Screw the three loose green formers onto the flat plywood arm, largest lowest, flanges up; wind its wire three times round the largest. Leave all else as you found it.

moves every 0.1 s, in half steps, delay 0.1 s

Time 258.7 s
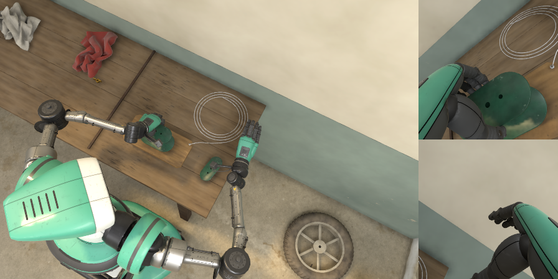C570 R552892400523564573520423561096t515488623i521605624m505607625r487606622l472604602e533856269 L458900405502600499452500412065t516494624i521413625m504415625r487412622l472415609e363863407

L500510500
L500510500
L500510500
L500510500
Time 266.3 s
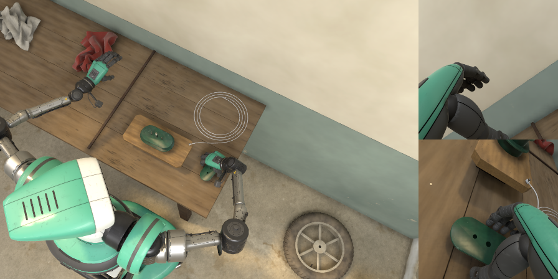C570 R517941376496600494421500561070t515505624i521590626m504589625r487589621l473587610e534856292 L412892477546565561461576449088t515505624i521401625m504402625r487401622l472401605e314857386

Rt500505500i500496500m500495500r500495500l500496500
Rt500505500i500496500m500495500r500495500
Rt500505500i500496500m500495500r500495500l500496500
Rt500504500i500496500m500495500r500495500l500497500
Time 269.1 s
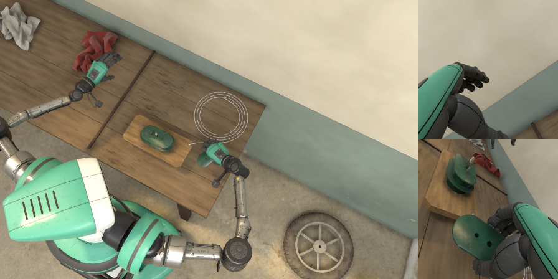C570 R514909384482594528438467571047t515515624i521578625m504575625r488579622l472578609e535850274 L412892477546565561461576449088t515505624i521401625m504402625r487401622l472401605e314857386

R490464519522526516500
R489464518520528517500
R487466519517528517500i500493499m500498500l501499500
R486466518514528517500
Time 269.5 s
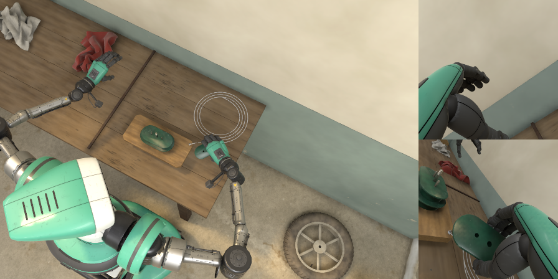C570 R512901389479586546458449575046t515515624i521578625m504575625r488579622l472578609e534851269 L412892477546565561461576449088t515505624i521401625m504402625r487401622l472401605e314857386

R485468516512530516500
R482470516510532518500
R479474516506534516500
R478476514502534517500
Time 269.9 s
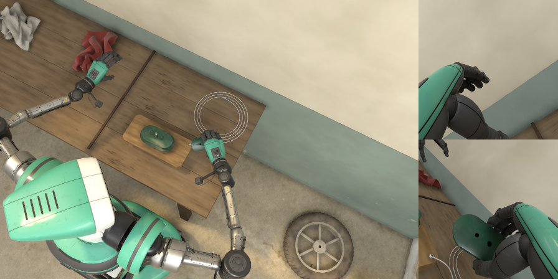C570 R508895393480579557483439578046t515515624i521578625m504575625r488579622l473578609e534849267 L412892477546565561461576449088t515505624i521401625m504402625r487401622l472401605e314857386

R476476513499532517500
R475484508495532515500
R474490507488532513500
R473496505484532512500
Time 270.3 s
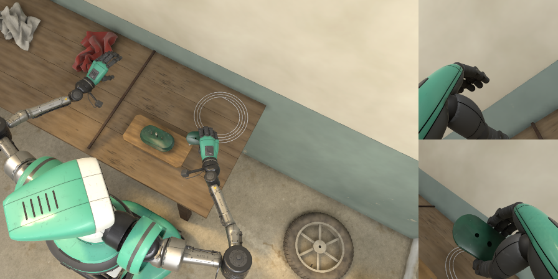C570 R504891396485579560509441580046t515515624i521578625m504575625r488579622l473578609e535842271 L412892477546565561461576449088t515505624i521401625m504402625r487401622l472401605e314857386

R470500502479528510500
R469502501477526510500
R467504499474524510500
R466506498470522508500
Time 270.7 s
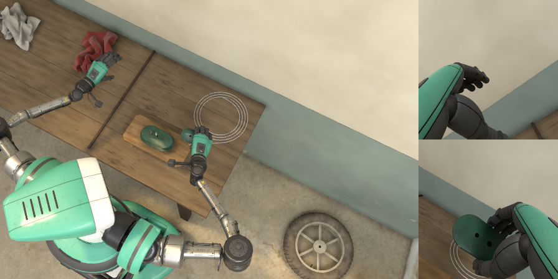C570 R498891396490586549531455584046t515515624i521578625m504575625r488579622l473578609e535837281 L412892477546565561461576449088t515505624i521401625m504402625r487401622l472401605e314857386

R466506498467518505500
R466506495466516503500
R468508494466512501500
R468508494466510501500
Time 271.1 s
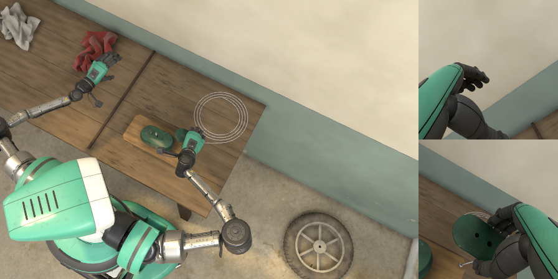C570 R491894394492595529543477587046t515515624i521578625m504575625r488579622l473578609e533829294 L412892477546565561461576449088t515505624i521401625m504402625r487401622l472401605e314857386

R472506495470506499500
R475506495473504500500
R483506496480502499500
R487502498486502499500
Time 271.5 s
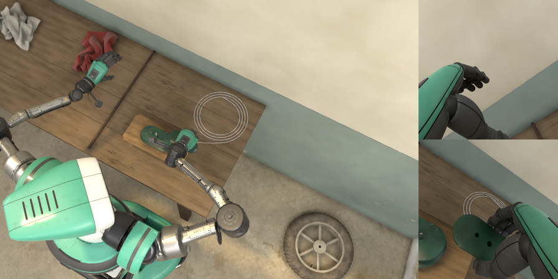C570 R485896392493599508547496588046t515515624i521578625m504575625r488579622l473578609e530824304 L412892477546565561461576449088t515505624i521401625m504402625r487401622l472401605e314857386

hold
R497498500497500500500
hold
hold
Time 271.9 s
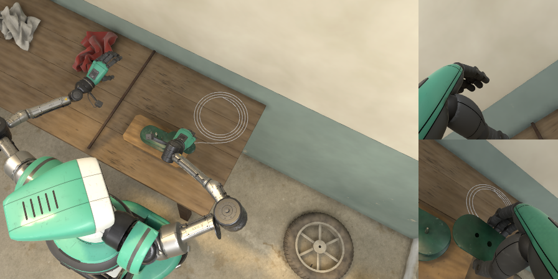C570 R484896392494600503548500588046t515515624i521578625m504575625r488579622l473578609e529824306 L412892477546565561461576449088t515505624i521401625m504402625r487401622l472401605e314857386

hold
Rr500498499l499499500
R502500499
R503502500
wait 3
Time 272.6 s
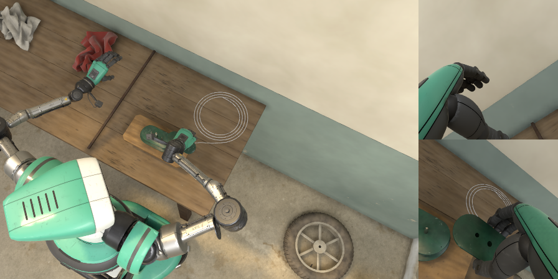C570 R484896392494600503548500588046t515515624i521578625m504575625r487579621l472578609e529824305 L412892477546565561461576449088t515505624i521401625m504402625r487401622l472401605e314857386

R481500509l501498500e489488521
R462502517499498498500
R444504527496496495500
R434506531495494497500
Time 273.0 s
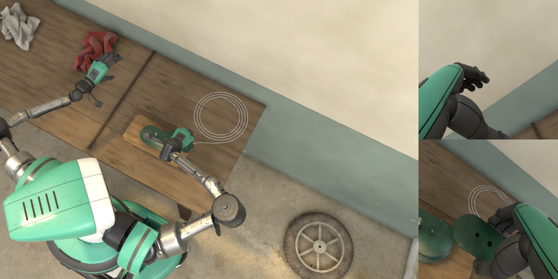C570 R479897394495600502547500588046t515515624i521578625m504575625r487579621l472578609e525822313 L412892477546565561461576449088t515505624i521401625m504402625r487401622l472401605e314857386

R428506534495494497500
R430506532496496495500e451494569
R436504530497496497500e454496559
R444504527497496497500e456496549
